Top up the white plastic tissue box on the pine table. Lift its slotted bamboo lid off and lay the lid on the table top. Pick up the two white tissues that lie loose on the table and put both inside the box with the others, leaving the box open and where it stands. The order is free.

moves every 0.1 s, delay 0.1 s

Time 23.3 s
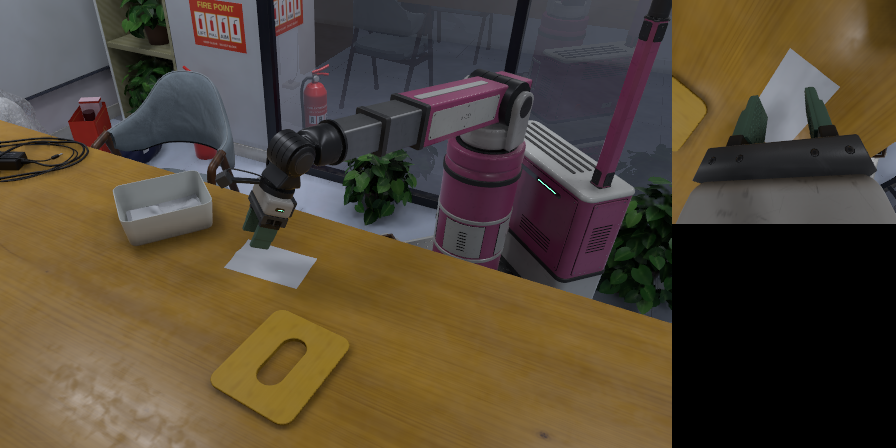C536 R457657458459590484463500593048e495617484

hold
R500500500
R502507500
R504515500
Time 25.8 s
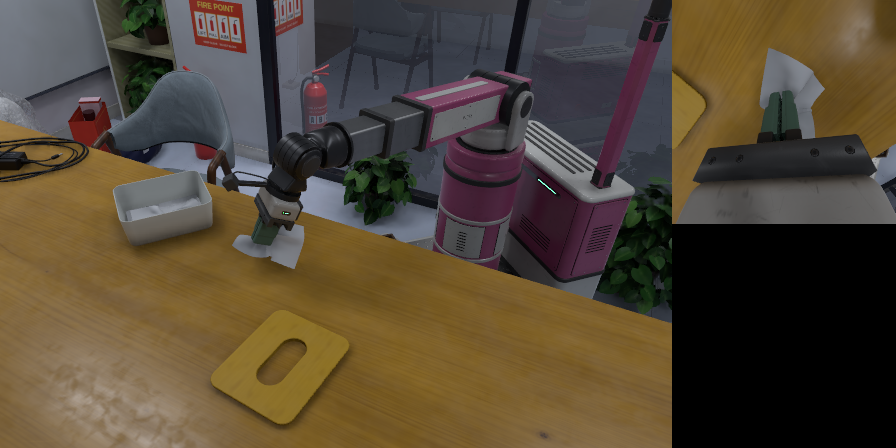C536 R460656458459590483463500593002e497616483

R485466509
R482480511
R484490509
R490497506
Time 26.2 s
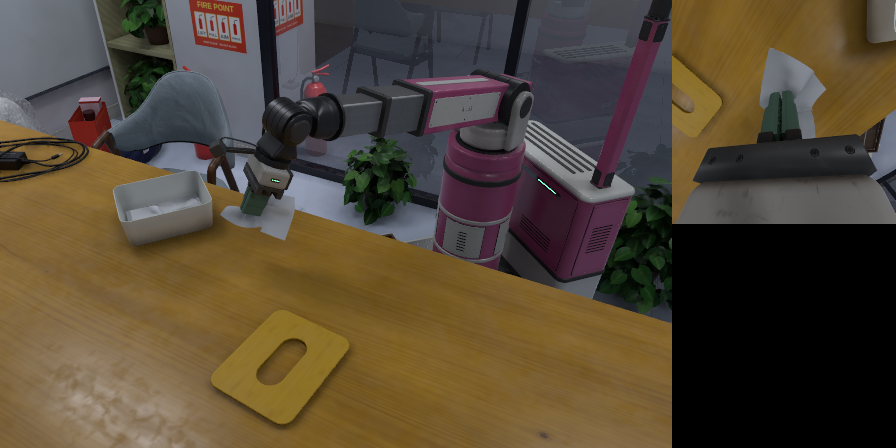C536 R455642461459590483463500593002e493604485

hold
hold
R500499500
hold
hold
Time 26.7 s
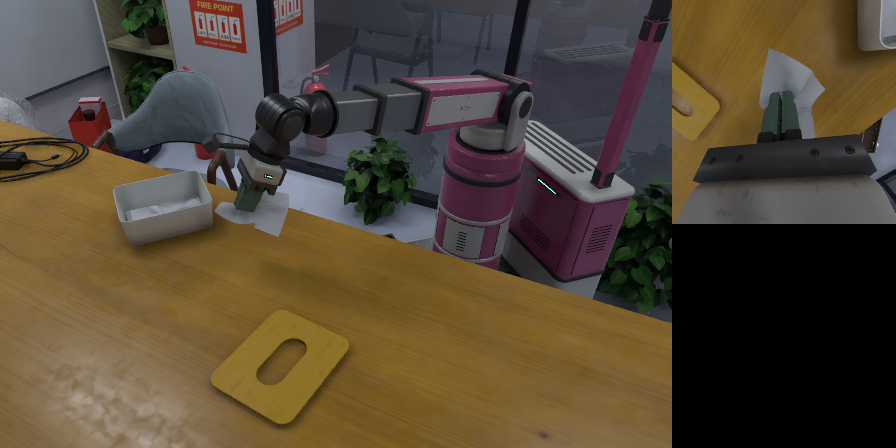C536 R452641462458589483463500593002e491603487

hold
R492497505501498499500
R483496511501495499500
R472494516501492498500
R464492521501490498500
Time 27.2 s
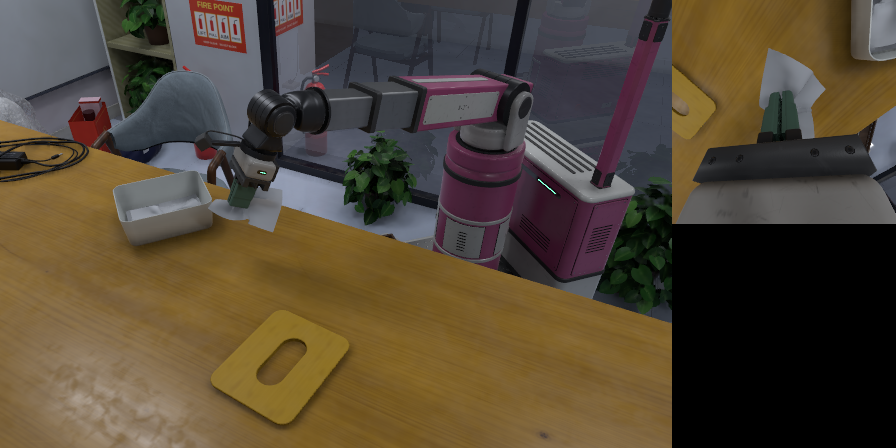C536 R448640465460590482458499591002e487602488

R458491524502489497500
R456491526502488497500
R455490526502488498500
R455490527502487498500
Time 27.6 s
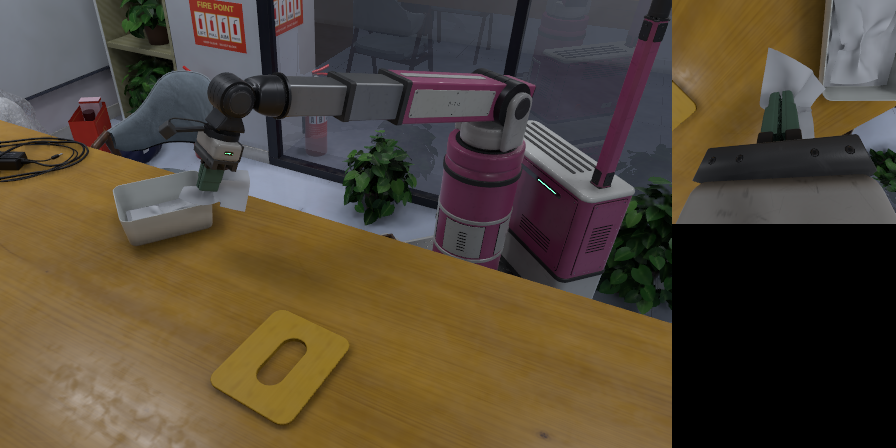C536 R430637475468592479444499583002e469599498

R455490526502487498500
R455491526502488497500
R455493527503488497500
R457499526503488498500
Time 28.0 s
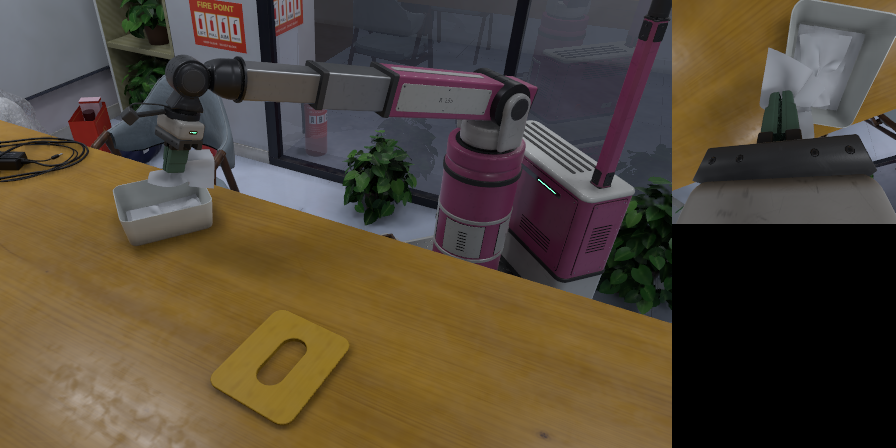C536 R412633487476594476430500571002e448594508

R466514520502490498500
R477530514501493499500
R488540508
R497542502500499500500
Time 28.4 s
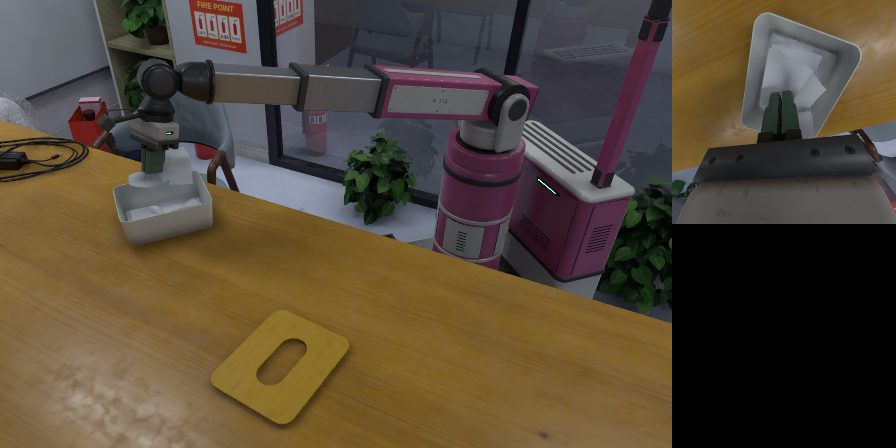C536 R399642494481595476421500561002e431598515

R500539500
R500534500
R500527500
R500519500500500500540
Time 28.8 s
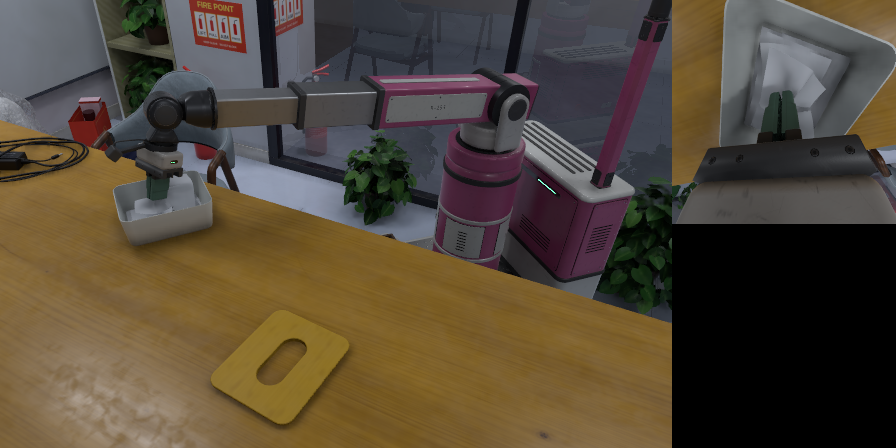C536 R398658495481595476421500561002e430614516

R500510501500500500540
R500502501500500500540
R500499500500500500518
hold
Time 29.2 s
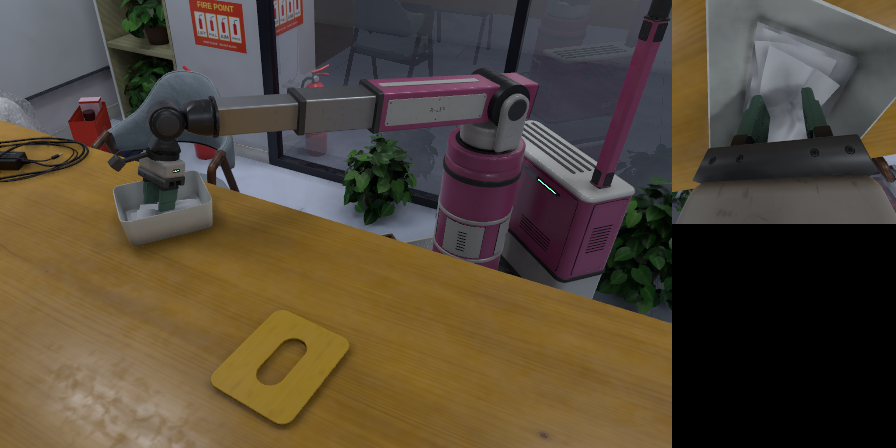C536 R399662495481595476421500561042e431618516

hold
hold
hold
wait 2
R500488500
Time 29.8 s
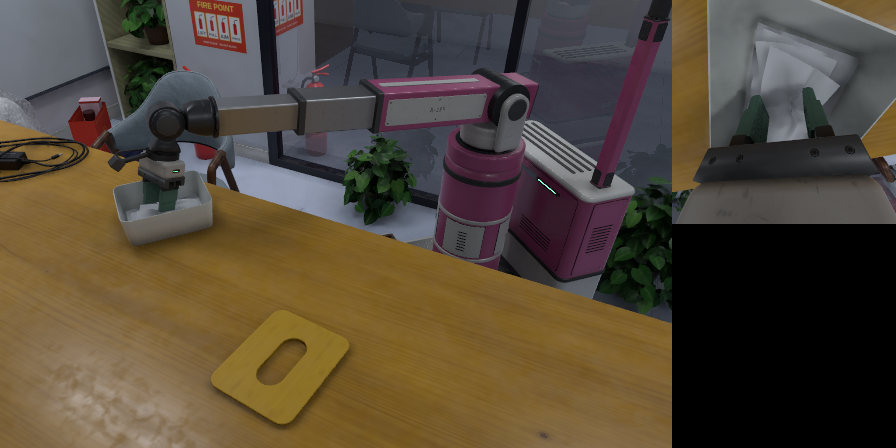C536 R399662495481595476421500561044e431618516

R500476501500500500511
R501463501
R504455502500500500532
R512451506
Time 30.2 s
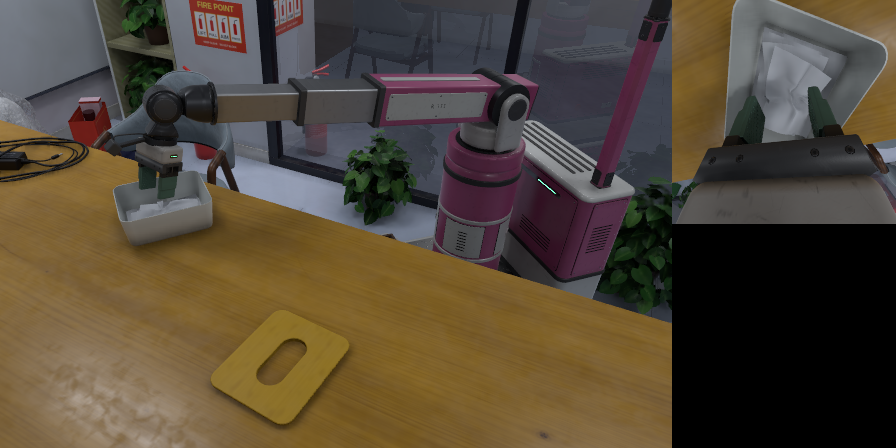C536 R399650495481595476421500561070e431611516

R520452511500499500516
R527457514
R529463514
R524473512
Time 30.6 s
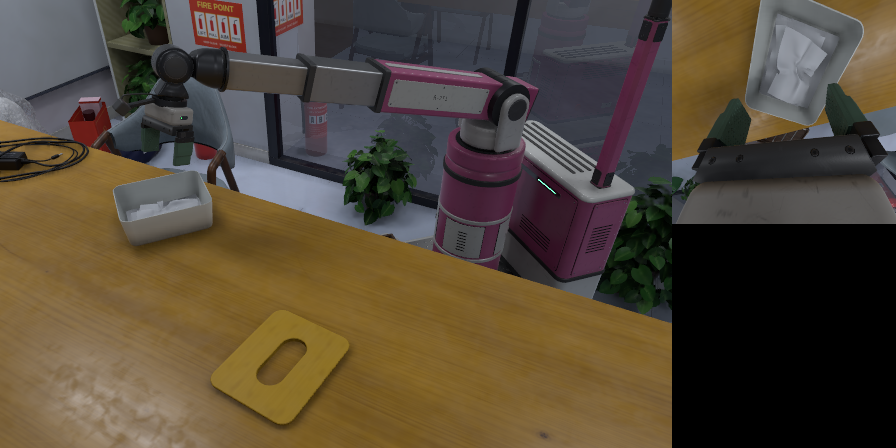C536 R408631499481595476420500560094e438593520

R517481508
R508490504
hold
hold
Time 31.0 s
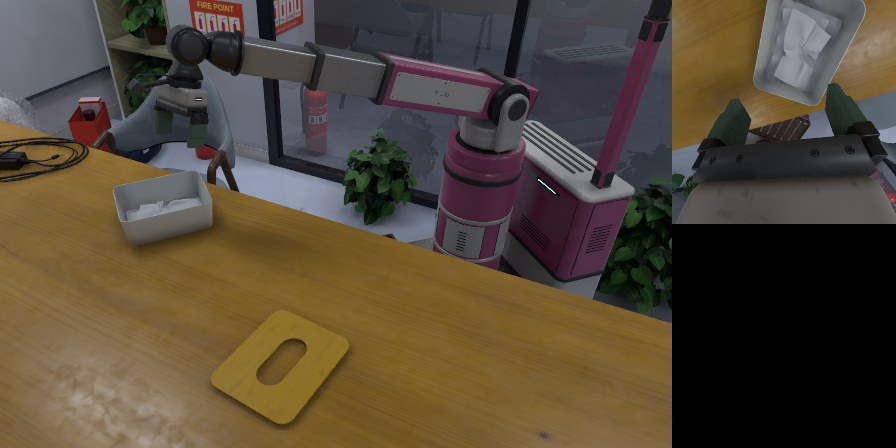C536 R414625502481595476420500560094e446586523

hold
hold
R500499501
hold
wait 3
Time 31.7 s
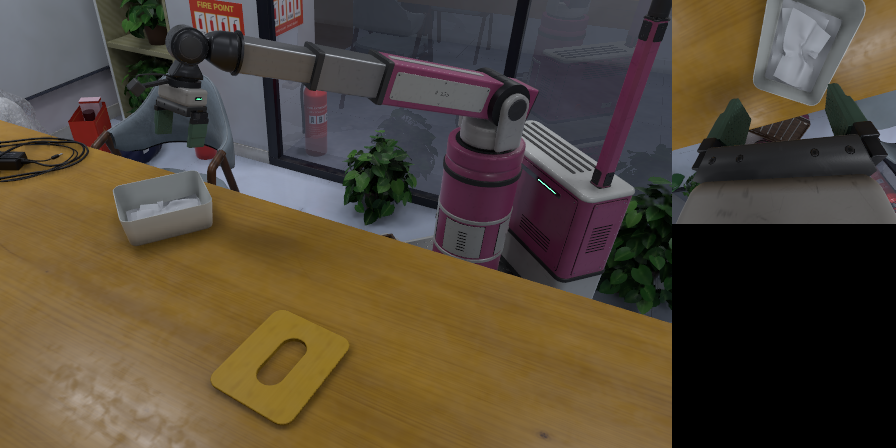C536 R414625502481595476420500560094e446586523

hold
hold
hold
hold
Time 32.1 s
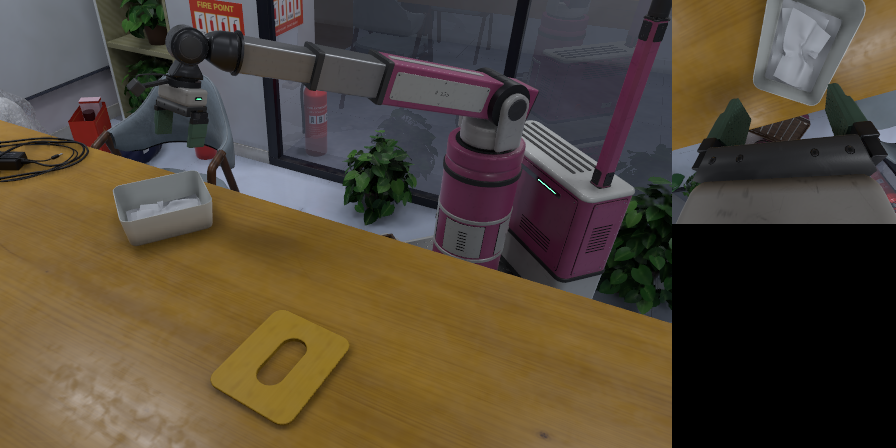C536 R414625502481595476420500560094e446586523

hold
hold
hold
hold
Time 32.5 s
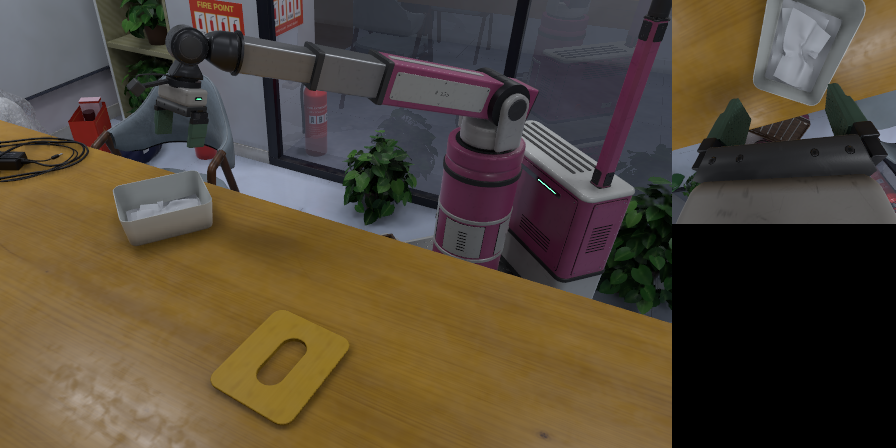C536 R414625502481595476420500560094e446586523

done
